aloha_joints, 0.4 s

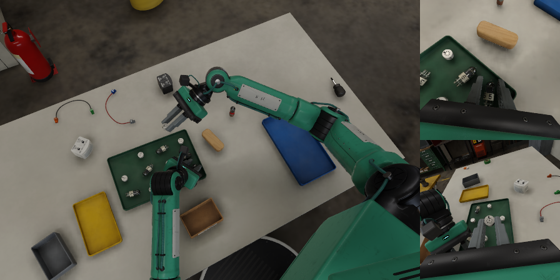R joints 33 35 -31 90 -85 64 -51, 643 -145 174, 20 86 -47, 96 -27 -10, 18. L joints 25 3 -45 88 43 -71 143, 528 -137 27, 9 -63 -77, -99 -14 0, 28. Torso joints 739. Camera 276 107 1067, 24 -31 -92, -74 -67 3
[0.435, 0.054, -0.793, 1.539, 0.751, -1.232, 2.503, 0.26, 0.569, 0.604, -0.538, 1.578, -1.489, 1.121, -0.890, 0.17, 0.739]

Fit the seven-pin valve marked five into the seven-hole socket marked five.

[0.427, 0.053, -0.794, 1.518, 0.751, -1.211, 2.486, 0.26, 0.569, 0.604, -0.538, 1.577, -1.489, 1.121, -0.890, 0.00, 0.739]
